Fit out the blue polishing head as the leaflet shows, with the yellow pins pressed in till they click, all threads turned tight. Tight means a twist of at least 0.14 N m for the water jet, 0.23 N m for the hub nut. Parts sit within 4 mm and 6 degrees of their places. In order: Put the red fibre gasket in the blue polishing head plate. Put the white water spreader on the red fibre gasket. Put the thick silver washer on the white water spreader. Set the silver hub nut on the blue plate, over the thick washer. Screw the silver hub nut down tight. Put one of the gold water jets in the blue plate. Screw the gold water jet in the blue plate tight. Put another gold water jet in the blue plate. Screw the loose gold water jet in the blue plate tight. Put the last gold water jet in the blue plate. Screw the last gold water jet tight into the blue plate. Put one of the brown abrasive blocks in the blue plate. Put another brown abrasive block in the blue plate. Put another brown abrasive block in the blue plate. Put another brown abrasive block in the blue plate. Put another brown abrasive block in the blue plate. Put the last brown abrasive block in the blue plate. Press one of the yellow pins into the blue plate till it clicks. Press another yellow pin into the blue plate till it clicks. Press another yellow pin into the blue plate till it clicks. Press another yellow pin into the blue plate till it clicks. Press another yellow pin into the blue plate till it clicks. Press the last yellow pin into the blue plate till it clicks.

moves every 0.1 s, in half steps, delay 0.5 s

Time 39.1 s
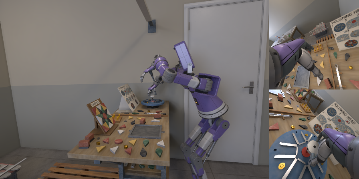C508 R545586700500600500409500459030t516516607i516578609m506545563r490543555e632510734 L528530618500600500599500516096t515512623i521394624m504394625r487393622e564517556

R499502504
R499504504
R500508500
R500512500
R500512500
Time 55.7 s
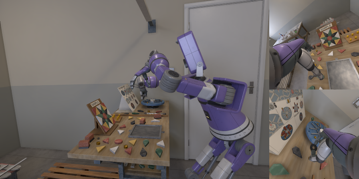C508 R520582660500600500537500593013t517527607i518565608m506545563r490543556e586539635 L508530516500600500599500514096t515512623i521394624m504394625r487393622e544517453

R564510594502516501500
R549522576500514500500
R528532547
R511538520503504500500
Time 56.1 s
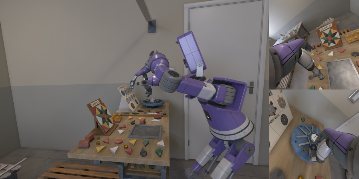C508 R535581682500600500549500587013t517527607i518565608m506545563r490543556e594536636 L508530516500600500599500514096t515512623i521394624m504394625r487393622e544517453

R502528504
hold
hold
hold
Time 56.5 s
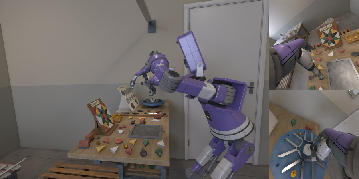C508 R546585699500600499558501582013t517527607i518565608m506545563r490543556e594536636 L508530516500600500599500514096t515512623i521394624m504394625r487393622e544517453

hold
R501502498
R504504498
R503508500
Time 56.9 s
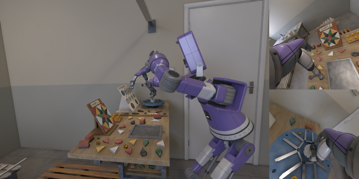C508 R546589699500600500558500581013t517527607i518565608m506545563r490543556e594537636 L508530516500600500599500514096t515512623i521394624m504394625r487393622e544517453

R500512500
R498512499
R498512499
R500512500
R500512500
R498512499
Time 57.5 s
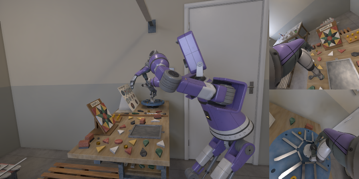C508 R546590699500600501558500581013t517527607i518565608m506545563r490543556e595537636 L508530516500600500599500514096t515512623i521394624m504394625r487393622e544517453

R498512499
R498512499
R500512500
hold
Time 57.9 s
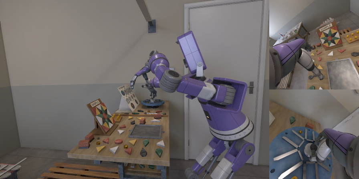C508 R546592699500600500558500581013t517527607i518565608m506545563r490543556e594537636 L508530516500600500599500514096t515512623i521394624m504394625r487393622e544517453

hold
R500500500
hold
hold
